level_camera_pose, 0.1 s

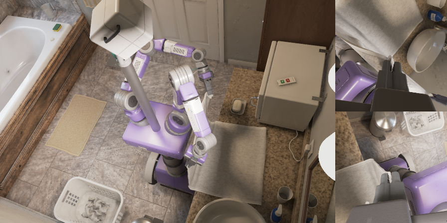R -136 1322 479, -45 89 -10, -82 -37 43, 4. L -2 1336 902, 17 76 -63, 30 -65 -70, 5. Camera 2567, -16 85 51, 98 18 0
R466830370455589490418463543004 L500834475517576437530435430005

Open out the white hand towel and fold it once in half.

R467832372453588491418461543000 L500843477513576437535437431000
